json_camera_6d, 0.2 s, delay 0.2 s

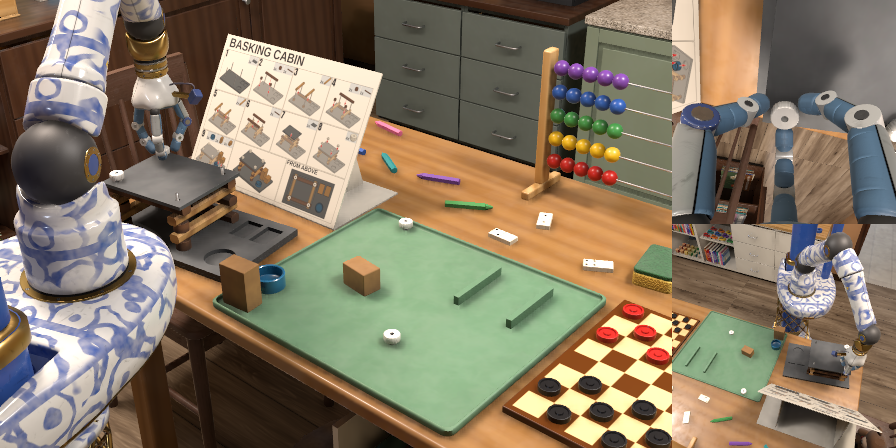R -331 -146 1760, 4 88 48, -82 31 -48, 30, tips 0 -23 146, 20 12 146, -20 12 147. Base. Camera 840, -4 -87 -48
{"arm": {"position": [-0.331, -0.146, 1.760], "rotation": [0.572, 0.374, -0.730, -0.819, 0.306, -0.485], "gripper": 0.030, "thumb": [0.000, -0.023, 0.146], "index": [0.020, 0.012, 0.146], "middle": [-0.020, 0.012, 0.147]}, "base": [0.000, 0.000, 0.000]}

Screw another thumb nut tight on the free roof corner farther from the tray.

{"arm": {"position": [-0.332, -0.146, 1.760], "rotation": [0.988, 0.033, -0.150, -0.147, 0.483, -0.863], "gripper": 0.029, "thumb": [0.000, -0.023, 0.146], "index": [0.019, 0.012, 0.146], "middle": [-0.018, 0.011, 0.147]}, "base": [0.000, 0.000, 0.000]}
